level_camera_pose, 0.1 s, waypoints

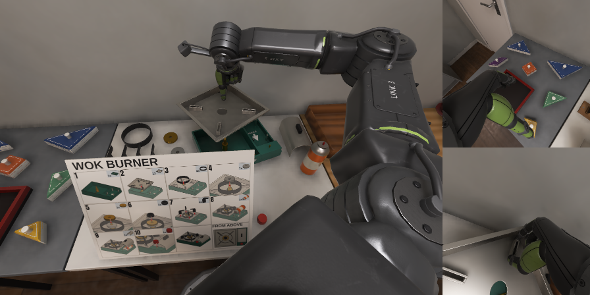R 10 385 543, -1 100 -3, 15 3 99, 18, tips 14 27 123, 15 75 125, 6 45 63, -10 43 56, -22 42 51. L -614 294 208, 35 91 21, 88 -25 -40, 96, tips 15 12 123, 21 -106 124, 4 -106 125, -13 -107 122, -28 -104 102. Base. Head -36 51. Camera 615, 0 78 63, 100 0 0
R502596386499600497515503599018t500500500i500500500m500500500r500500500l500500500 L346574302535591521588475460096t500500500i500500500m500500500r500500500l500500500 B500500500 E500500

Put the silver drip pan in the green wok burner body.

R510616388499600497534504594003t507542479i509446472m500499501 L346574302535591522588475460096 E504499
